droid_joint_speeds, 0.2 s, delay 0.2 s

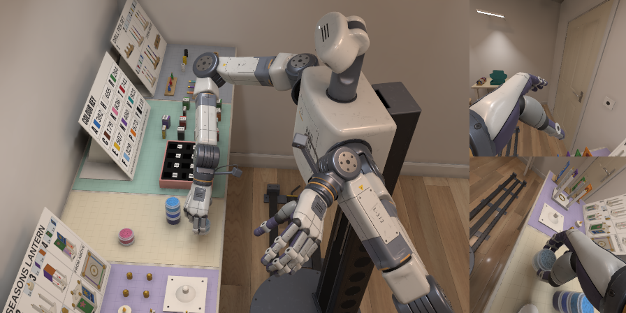R joints 68 41 -104 116 47 -38 23, 411 -38 871, 0 -1 -100, 39 92 -1, 42, tips 15 18 124, 24 76 125, 5 75 125, -10 40 61, -21 40 55. L joints -33 85 88 143 46 -109 104, 374 465 1403, 81 18 -56, -10 -90 -43, 96, tips 15 12 123, 21 -106 124, 4 -106 125, -13 -107 122, -28 -104 102. Torso joints 776. Base. Camera 575 1041 2192, -17 -71 -69, -98 20 3

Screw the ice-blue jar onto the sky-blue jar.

[0.24, 0.05, 0.12, -0.32, 1.90, -0.38, -2.41, 0.71, 0.000, 0.006, -0.002, 0.000, 0.000, 0.000, 0.000, 0.000, 0.000, 0.000, 0.002, -0.008, -0.001, 0.004, -0.005, 0.00, 0.02, 0.00, 0.00, 0.00, -0.01, 0.01, 0.00, 0.000, 0.000, 0.000, 0.000, 0.000, 0.000, 0.000, 0.000, 0.000, 0.000, 0.000, 0.000, 0.000, 0.000, 0.000, 0.000, 0.000, 0.000, 0.00]
